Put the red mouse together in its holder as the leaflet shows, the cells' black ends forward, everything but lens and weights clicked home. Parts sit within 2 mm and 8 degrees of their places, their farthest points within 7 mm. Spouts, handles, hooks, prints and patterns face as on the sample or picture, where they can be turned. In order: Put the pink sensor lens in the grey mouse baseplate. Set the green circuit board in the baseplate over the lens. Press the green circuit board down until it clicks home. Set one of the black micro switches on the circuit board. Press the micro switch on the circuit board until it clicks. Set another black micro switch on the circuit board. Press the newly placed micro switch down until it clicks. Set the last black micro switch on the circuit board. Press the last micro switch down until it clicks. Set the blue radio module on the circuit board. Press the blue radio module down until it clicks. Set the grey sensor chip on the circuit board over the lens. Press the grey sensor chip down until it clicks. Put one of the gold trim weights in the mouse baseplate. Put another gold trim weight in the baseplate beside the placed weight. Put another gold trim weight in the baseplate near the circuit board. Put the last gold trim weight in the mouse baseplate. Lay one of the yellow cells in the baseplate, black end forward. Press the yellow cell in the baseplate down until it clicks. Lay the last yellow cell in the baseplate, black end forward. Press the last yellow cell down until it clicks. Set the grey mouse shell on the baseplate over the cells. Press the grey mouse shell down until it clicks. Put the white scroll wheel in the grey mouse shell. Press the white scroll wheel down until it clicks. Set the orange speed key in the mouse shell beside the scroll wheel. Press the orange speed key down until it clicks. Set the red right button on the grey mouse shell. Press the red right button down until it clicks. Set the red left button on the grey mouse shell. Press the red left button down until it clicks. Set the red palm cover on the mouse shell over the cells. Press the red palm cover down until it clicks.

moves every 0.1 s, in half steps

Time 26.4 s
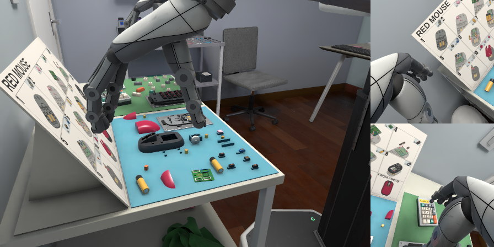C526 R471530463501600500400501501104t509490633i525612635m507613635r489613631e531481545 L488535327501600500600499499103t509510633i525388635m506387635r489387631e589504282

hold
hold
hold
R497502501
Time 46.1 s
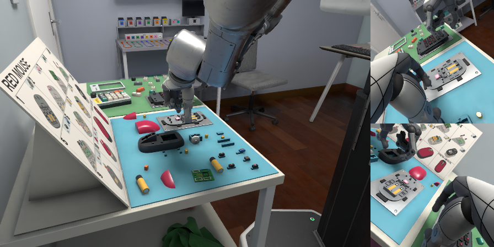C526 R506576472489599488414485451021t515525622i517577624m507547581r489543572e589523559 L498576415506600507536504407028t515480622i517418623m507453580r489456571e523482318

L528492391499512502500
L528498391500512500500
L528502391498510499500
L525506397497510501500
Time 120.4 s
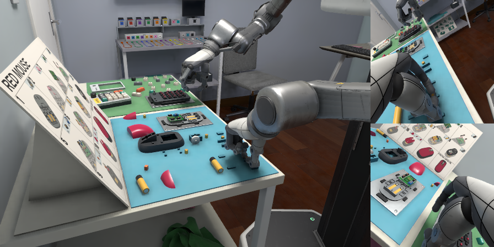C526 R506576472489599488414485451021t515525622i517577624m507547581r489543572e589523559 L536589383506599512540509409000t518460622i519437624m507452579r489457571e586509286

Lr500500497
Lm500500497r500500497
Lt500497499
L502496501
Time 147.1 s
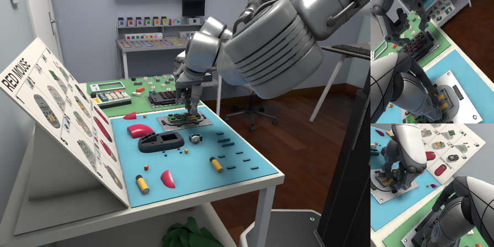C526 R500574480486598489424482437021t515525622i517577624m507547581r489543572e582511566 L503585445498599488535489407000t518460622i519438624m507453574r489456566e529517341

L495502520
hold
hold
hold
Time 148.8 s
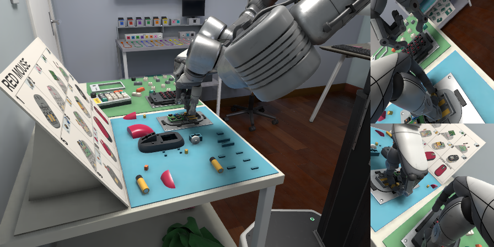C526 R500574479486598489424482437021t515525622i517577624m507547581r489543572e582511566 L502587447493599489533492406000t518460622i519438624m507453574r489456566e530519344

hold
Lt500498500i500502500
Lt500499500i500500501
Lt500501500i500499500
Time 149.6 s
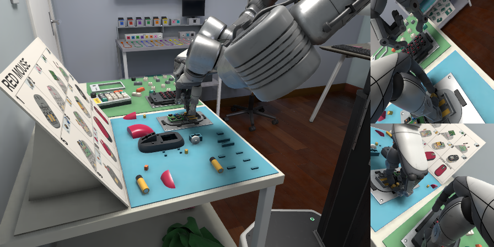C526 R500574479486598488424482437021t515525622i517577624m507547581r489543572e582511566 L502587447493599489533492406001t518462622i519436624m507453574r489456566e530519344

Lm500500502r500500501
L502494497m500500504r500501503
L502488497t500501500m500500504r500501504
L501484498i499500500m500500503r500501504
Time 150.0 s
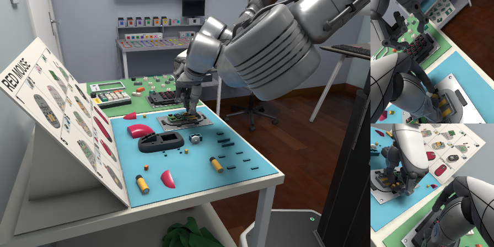C526 R500574479486598488424482437021t515525622i517577624m507547581r489543572e582511566 L502585447493599489533492406003t517463622i519435624m507453578r490457569e530518343

L503482499m500500502
L503486499
hold
hold
hold
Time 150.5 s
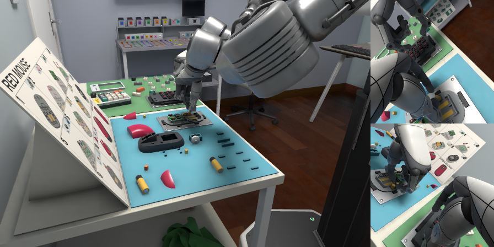C526 R500574479486598488424482437021t515525622i517577624m507547581r489543572e582511566 L502583447493599489533492406003t517464622i518435624m507453579r490457571e529517343

L488492497504504498500t500501500i500499499
L470486496506508497500e475466495
L443482495511516493500t500501500i500499500
L421482493513522489500
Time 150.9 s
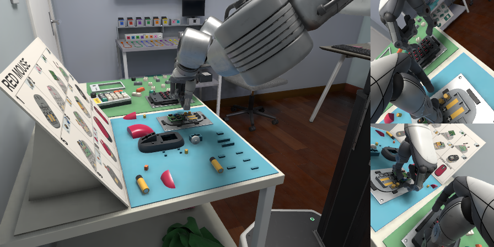C526 R500574479486598489424482437021t515525622i517577624m507547581r489543572e582511566 L496582447496600494527495404004t517464622i518434623m507453580r490457571e524511342

L402486490515524486500e448416523
L395490490515526486500e460444541
L400496493515526486500e479488560
L413502494514524487500
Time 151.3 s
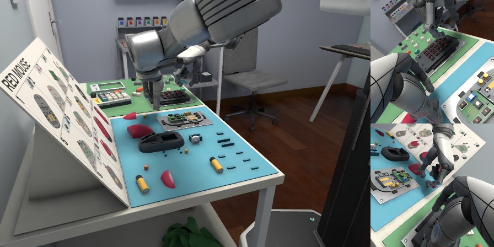C526 R500574479486598489424482437021t515525622i517577624m507547581r489543572e582511566 L474580446506600504508503400005t517465622i518434624m507453580r490457571e516500350

L441506498510518490500
L464506498506512494500
L486502496502506497500
hold
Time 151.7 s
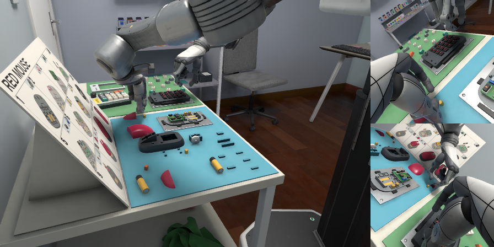C526 R500574480486598489424482437021t515525622i517577624m507547581r489543572e582511566 L465582446513599509499509400005t517465622i518434624m507453580r490457571e516502361

L502498497
hold
hold
L503498499e509518508
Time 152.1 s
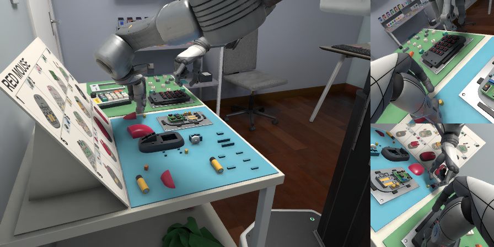C526 R500574479486598489424482437021t515525622i517577624m507547581r489543572e582511566 L465582446512599508499509400005t517465622i518434624m507453580r490457571e516502361

Le524542511
L504498500502500501500e531558518
L504498498e534558524
Le535556532
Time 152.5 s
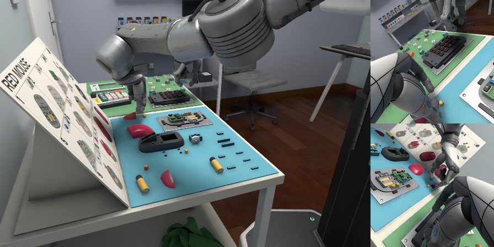C526 R500574479486598489424482437021t515525622i517577624m507547581r489543572e583511566 L465582446512599509499509400005t517465622i518434624m507453580r490457571e522513363

Le533548540
Le531542546
Le530538552
L503498499e529532558
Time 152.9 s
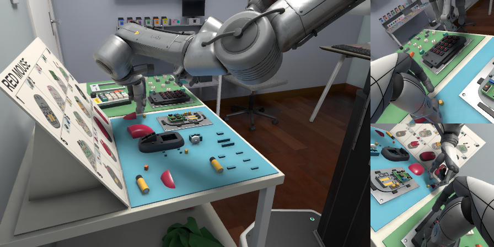C526 R500574479486598488424482437021t515525622i517577624m507547581r489543572e583511566 L465582446513599509499510400005t517465622i518434624m507453580r490457571e529523371

Le527522562
Le518512552
hold
hold
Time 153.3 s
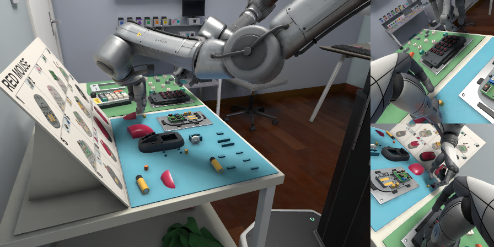C526 R500574480486598488424482437021t515525622i517577624m507547581r489543572e582511566 L465582446512599509499509400005t517465622i518434624m507453580r490457571e534527380

hold
L503506499
L504516498
L505526499
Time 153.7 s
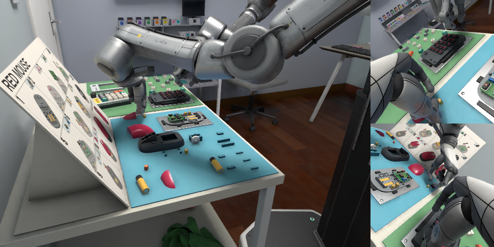C526 R500574479486598489424482437021t515525622i517577624m507547581r489543572e582511566 L465584446512599509499509400005t517465622i518434624m507453580r490457571e534527380

L504530498499502502500
L503524499
L503512499500500500500
hold
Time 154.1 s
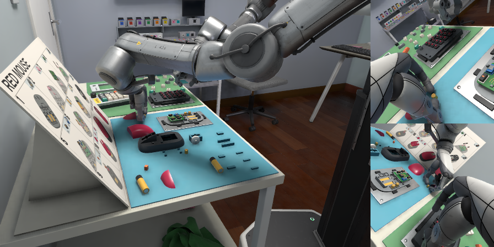C526 R500574479486598489424482437021t515525622i517577624m507547581r489543572e582511566 L466589446512599508498509400005t517465622i518434624m507453580r490457571e534526382

L502498497
hold
hold
Lt500499500i500502500
Lt501496500i501505500
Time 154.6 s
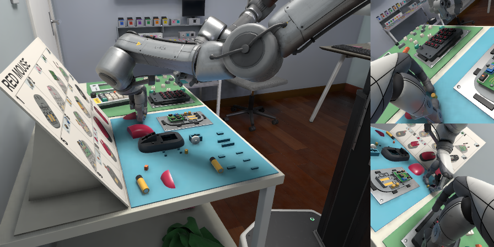C526 R500574479486598488424482437021t515525622i517577624m507547581r489543572e582511566 L465589446512599508498509400005t517465622i518434624m507453580r490457571e534526382

L504498498
Lt501496500i501505500
Lt501496500i500505500
Lt500499500i500501499
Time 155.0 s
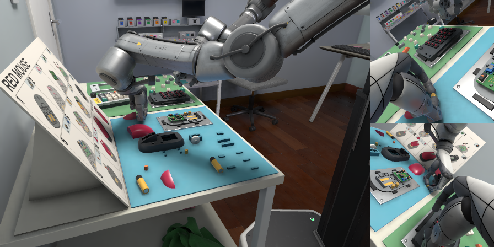C526 R500574479486598488424482437021t515525622i517577624m507547581r489543572e582511566 L466589445512599508498509400000t518461622i519438624m507453580r490457571e534526382

Lt500498499i500503498m500500498r500500499
Lm500500497r500500497
Lt500496499i500504499m500500496
Lr500500497
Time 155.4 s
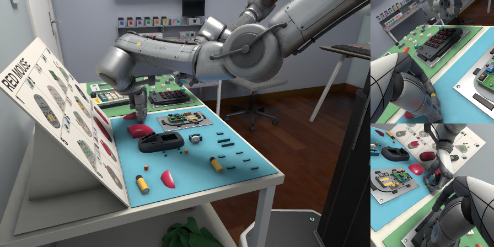C526 R500574479486598488424482437021t515525622i517577624m507547581r489543572e582511566 L466589445512599508498509400000t518461622i519439624m507453577r490457568e534526382

hold
Lm500500498r500499498
hold
hold
L504490498
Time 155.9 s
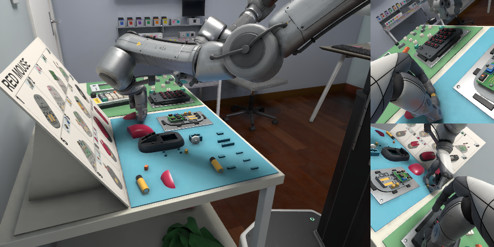C526 R500574479486598488424482437021t515525622i517577624m507547581r489543572e582511566 L466589445512599508498509400000t518460622i519439624m507453574r489456566e534526382

L504482498
L509470496499498502500
L517460494498496503500e512518475
L537456489494490506500e527532446
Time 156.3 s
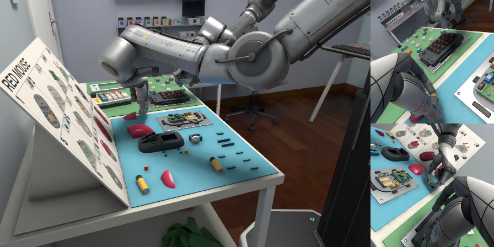C526 R500574480487598488424482437021t515525622i517577624m507547581r489543572e582511566 L468582445510599507501507400000t518460622i519439624m507453574r490456566e536529378

L558458480491484508500e538542423
L584470475488478509500e552546403
L601482473485472510500e556540399
L607500474485472510500e568540426
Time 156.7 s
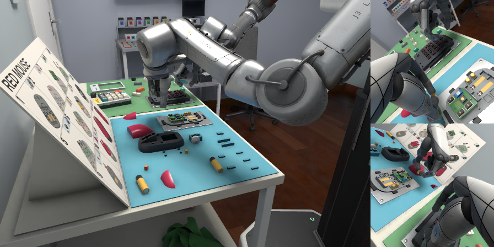C526 R500574479487598488424482437021t515525622i517577624m507547581r489543572e582511566 L485577439501600498518498402000t518460622i519439624m507453574r490456566e547539359

L599516476485474510500
L584530479486480508500
L564536481488484505500
L542532487492488502500
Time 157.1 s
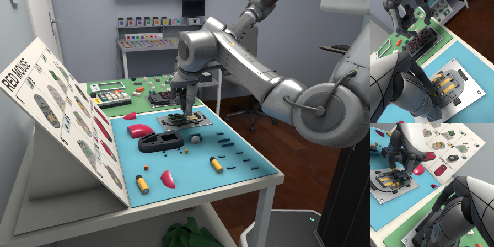C526 R500574480486598488424482437021t515525622i517577624m507547581r489543572e582511566 L500583435497599489532491406000t518460622i519439624m507453574r490456566e563547353

L526522492495494501500
L514510496
hold
hold
hold
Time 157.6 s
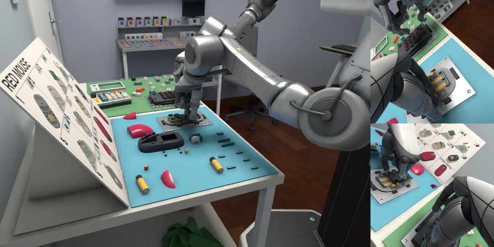C526 R500574479486598488424482437021t515525622i517577624m507547581r489543572e582511566 L503585435496599487534489406000t518460622i519439624m507453574r490456566e566549353

L502502497500498500500
L502504497502498501500t499497499i501504498
L502504497502498501500t499497499
Lt499497499
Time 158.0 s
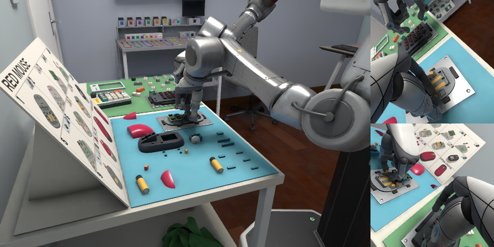C526 R500574479486598488424482437021t515525622i517577624m507547581r489543572e582511566 L503586434496599488535490407000t518460622i519439624m507453574r490456566e567549352

L502500501t499497499
L502498504t499497499
L502498504t499497499
Lt499497499
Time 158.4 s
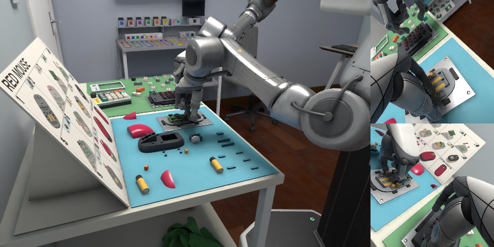C526 R500574479486598488424482437021t515525622i517577624m507547581r489543572e582511566 L503586435496599488535490407000t518461622i519439624m507453574r490456566e567549353

Lt499497499
L502500497t499496499
Lt499496499
Lt499496499
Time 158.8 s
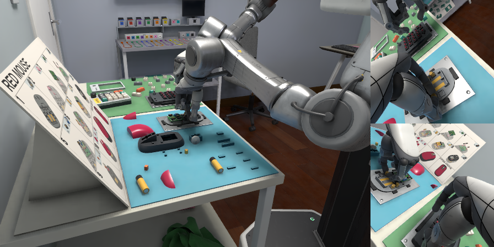C526 R500574479486598488424482437021t515525622i517577624m507547581r489543572e582511566 L503587435496599488535490407000t518461622i519439624m507453574r490456566e567549353

Lt499496499
Lt499496499
Lt499497499i500503499
Lt500499500i500501500
Lt500501500i500499500
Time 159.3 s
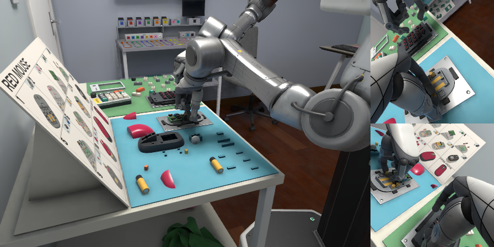C526 R500574479486598489424482437021t515525622i517577624m507547581r489543572e582511566 L503587435496599488535490407000t518461623i519439624m507453574r490456566e567549353

hold
Lt500501500i500499500
Lt500501500i500499500
Lt500503500i500497500
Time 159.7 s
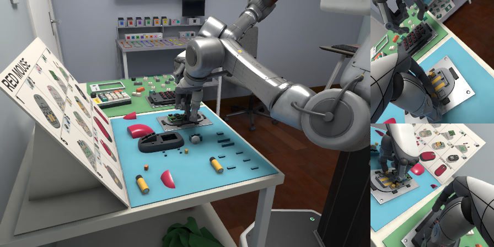C526 R500574479486598488424482437021t515525622i517577624m507547581r489543572e582511566 L503587435496599488535490407001t518462623i519438624m507453574r490456566e567549353

Li500496500
Li500497500
Li500499500
hold
L501492498
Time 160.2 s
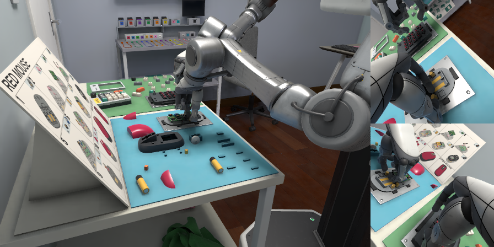C526 R500574479486598488424482437021t515525622i517577624m507547581r489543572e582511566 L503587435496599488535490407004t517465623i519435624m507453574r490456566e567549353

L501486498
L501482498t500499500m500500502r500500502
L503482499i499500500m500500504r500501504
Lm500500505r500501504
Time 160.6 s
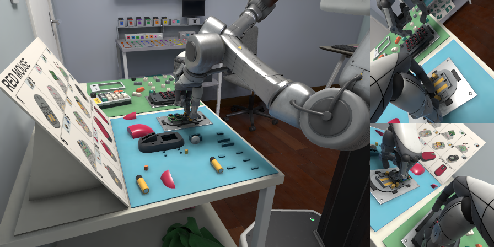C526 R500574479486598488424482437021t515525622i517577624m507547581r489543572e582511566 L503584435496599488535490407004t517464623i519435624m507453575r490456567e566549353

Lr500500503
Lm499500502r500500502
L502498497
Lt500501500i500499500m500500501
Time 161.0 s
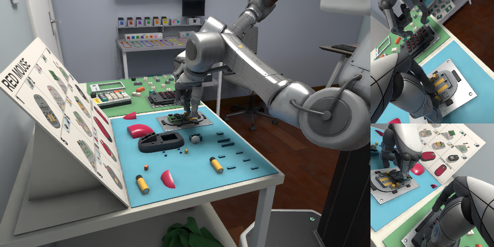C526 R500574479486598488424482437021t515525622i517577624m507547581r489543572e582511566 L503583435496599488535490407004t517464623i518435624m507453579r490457571e566549353

L501494487503502499500
L498490471505506499500
L497484445507512495500
L494480423511518493500
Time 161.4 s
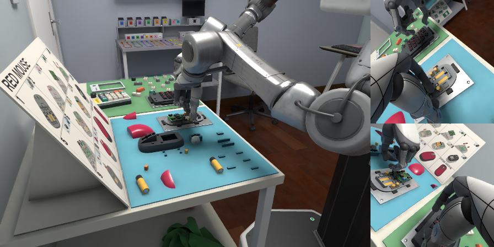C526 R500574480486598488424482437021t515525622i517577624m507547581r489543572e582511566 L502581427498600492529493405005t517465623i518434624m507453580r490457571e566547347

L493482404514522492500
L492486394515524490500e495464409
L491494391516526488500e495462416
L491502396515526486500e493460429
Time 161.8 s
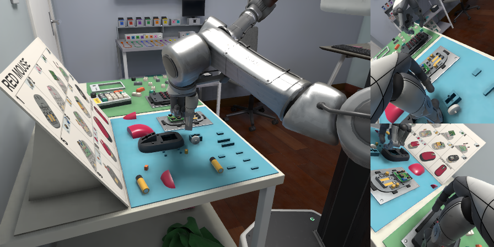C526 R500574479486598489424482437021t515525622i517577624m507547581r489543572e582511566 L500579406504600503511502401005t517465623i518434624m507453580r490457571e566541328

L490508409511522488500
L492510426510518490500
L495510449507512492500
L498506467503508495500
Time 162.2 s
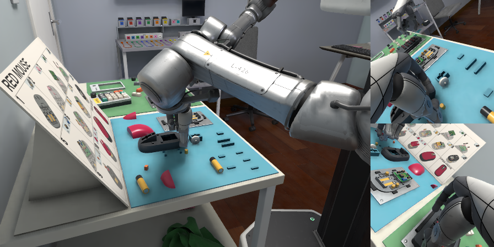C526 R500574479486598489424482437021t515525622i517577624m507547581r489543572e582511566 L499581393511599508500508400005t517465623i518434624m507453580r490457571e564534319

L500502484
L501500494
L503498499500500500500
hold
L502500501
L502506501
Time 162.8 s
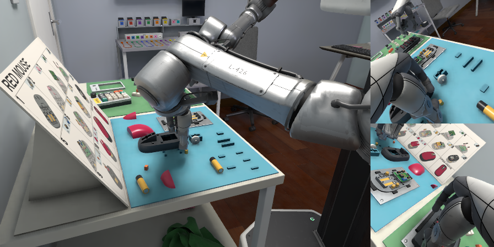C526 R500574479486598489424482437021t515525622i517577624m507547581r489543572e582511566 L499582392512599508499508400005t517465623i518434624m507453580r490457571e564534318

L503510499
L503518499
L503524499
L503526499
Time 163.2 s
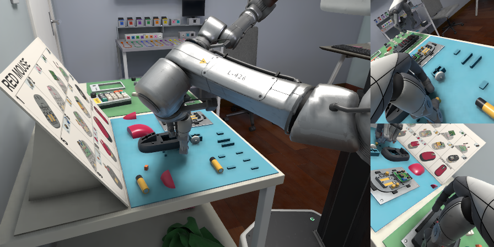C526 R500574479486598489424482437021t515525622i517577624m507547581r489543572e582511566 L499585392512599508499508400005t517465623i518434624m507453580r490457571e565535319

L503522499
L503514499
L503506499
hold
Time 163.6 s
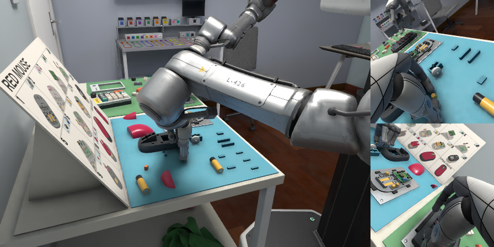C526 R500574479486598489424482437021t515525622i517577624m507547581r489543572e582511566 L499589392512599508499508400005t517465623i518434624m507453580r490457571e565535320

hold
hold
Lt501495500i501504500
Lt501494500i501506500
Lt501494500
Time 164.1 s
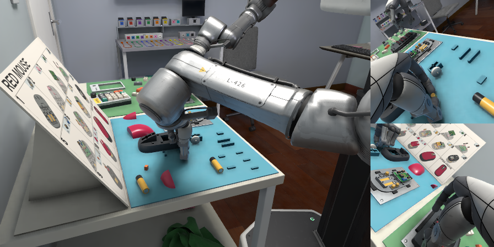C526 R500574479486598489424482437021t515525622i517577624m507547581r489543572e582511566 L499589392512599508499508400000t518461623i519437624m507453580r490457571e565536320

Lt501494499i500506499
Lt500497498i500503498
Lt500496498i500504497m500500498r500500498
Lm500500497r500500497
